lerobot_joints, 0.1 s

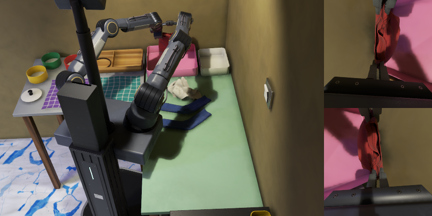R joints 2 71 19 34 -26 45 -105, 803 -122 181, 54 28 -80, 75 27 60, 7. L joints -21 73 5 40 -55 50 -27, 760 -2 181, 59 11 -80, -76 -27 -60, 6. Torso joints 537. Base. Camera -1040 -708 1368, 68 28 -68, 33 -94 -6
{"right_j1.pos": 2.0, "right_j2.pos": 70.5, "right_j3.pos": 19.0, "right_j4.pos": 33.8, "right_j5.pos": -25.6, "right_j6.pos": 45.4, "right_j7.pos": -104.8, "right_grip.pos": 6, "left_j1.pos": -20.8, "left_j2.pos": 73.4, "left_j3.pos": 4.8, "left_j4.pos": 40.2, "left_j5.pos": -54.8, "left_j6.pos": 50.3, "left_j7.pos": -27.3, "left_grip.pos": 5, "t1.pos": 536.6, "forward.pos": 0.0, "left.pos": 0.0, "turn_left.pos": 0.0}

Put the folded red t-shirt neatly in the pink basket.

{"right_j1.pos": 2.3, "right_j2.pos": 70.4, "right_j3.pos": 19.0, "right_j4.pos": 34.4, "right_j5.pos": -25.6, "right_j6.pos": 44.8, "right_j7.pos": -104.9, "right_grip.pos": 4, "left_j1.pos": -20.8, "left_j2.pos": 73.7, "left_j3.pos": 4.6, "left_j4.pos": 40.3, "left_j5.pos": -55.0, "left_j6.pos": 50.0, "left_j7.pos": -27.0, "left_grip.pos": 4, "t1.pos": 536.5, "forward.pos": 0.0, "left.pos": 0.0, "turn_left.pos": 0.0}
